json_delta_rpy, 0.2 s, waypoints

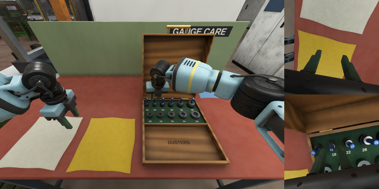R 626 -76 91, 21 0 -98, 5 -100 0, 29. L 435 292 146, -1 0 -100, 100 0 -1, 51. Base. Head 0 41. Camera 175 0 517, 75 0 -66, 0 -100 0

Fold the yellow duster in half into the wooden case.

{"right": {"position": {"x": -14.9, "y": 5.5, "z": 27.3}, "rotation": {"roll": 0.3, "pitch": 0.5, "yaw": -3.3}}, "left": {"position": {"x": -2.6, "y": 0.0, "z": -5.8}}, "base": {"forward": 0.0, "left": -0.1, "turn_left": 0.0}}
